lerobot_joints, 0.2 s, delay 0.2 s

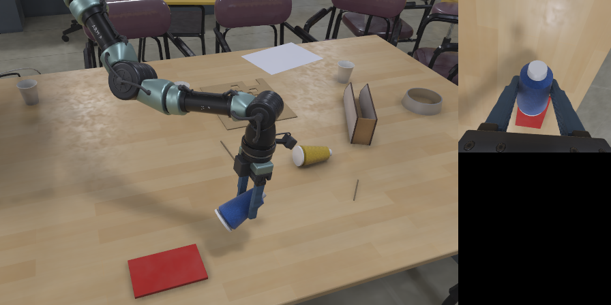R joints 73 46 -37 59 22 -102 132, 337 -430 125, -10 0 -99, 10 -99 -1, 47. Torso joints 672. Camera 60 -1050 784, 28 75 -60, 94 -33 3
{"j1.pos": 72.9, "j2.pos": 46.3, "j3.pos": -36.7, "j4.pos": 58.8, "j5.pos": 21.7, "j6.pos": -102.1, "j7.pos": 131.6, "grip.pos": 58, "t1.pos": 671.8}

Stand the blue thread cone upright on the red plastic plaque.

{"j1.pos": 79.2, "j2.pos": 45.9, "j3.pos": -30.7, "j4.pos": 59.4, "j5.pos": 27.3, "j6.pos": -95.8, "j7.pos": 134.1, "grip.pos": 46, "t1.pos": 670.7}
